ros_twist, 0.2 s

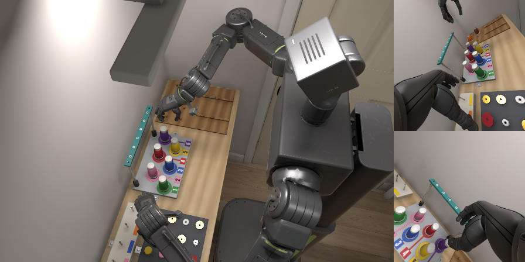R 474 -129 280, 1 0 -100, 98 18 1, 36, tips 13 15 104, 18 64 105, 4 64 105, -11 64 102, -24 66 92. L 451 188 196, 0 0 -100, -57 82 0, 81, tips 13 10 103, 18 -89 104, 3 -89 105, -11 -90 102, -24 -88 86. Base. Camera 236 504 1201, 12 -54 -83, -98 -21 0

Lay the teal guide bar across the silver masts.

right_twist: {linear: {x: -0.111, y: -0.061, z: 0.009}, angular: {x: 0.00, y: -0.01, z: 0.21}}
right_gripper: {position: 0.037}
right_thumb: {thumb_x: 0.000, thumb_y: 0.000, thumb_z: 0.000}
right_index: {index_x: 0.000, index_y: 0.000, index_z: 0.000}
right_middle: {middle_x: 0.000, middle_y: 0.000, middle_z: 0.000}
right_ring: {ring_x: 0.000, ring_y: 0.000, ring_z: 0.000}
right_little: {little_x: 0.000, little_y: 0.000, little_z: 0.000}
left_twist: {linear: {x: 0.000, y: 0.000, z: 0.000}, angular: {x: 0.00, y: 0.00, z: 0.00}}
left_gripper: {position: 0.081}
left_thumb: {thumb_x: 0.000, thumb_y: 0.000, thumb_z: 0.000}
left_index: {index_x: 0.000, index_y: 0.000, index_z: 0.000}
left_middle: {middle_x: 0.000, middle_y: 0.000, middle_z: 0.000}
left_ring: {ring_x: 0.000, ring_y: 0.000, ring_z: 0.000}
left_little: {little_x: 0.000, little_y: 0.000, little_z: 0.000}
cmd_vel: {linear: {x: 0.000, y: 0.000}, angular: {z: 0.00}}
